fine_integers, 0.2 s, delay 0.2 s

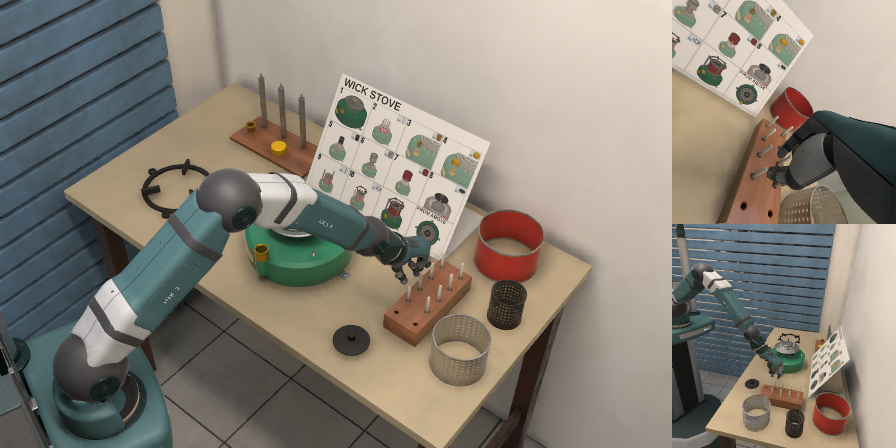R 723 61 127, 6 0 -100, 100 7 6, 7, tips 16 31 125, 15 63 125, 6 43 74. Base. Camera -6 -870 1427, 36 61 -70, 86 -51 0
72318,6105,12731,21120,22672,670,743,1553,3055,12456,1519,6291,12540,624,4305,7393,0,0,0

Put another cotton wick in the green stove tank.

72308,6056,11795,21096,22706,691,755,1543,3007,12436,1496,6266,12536,605,4321,7351,1,0,0
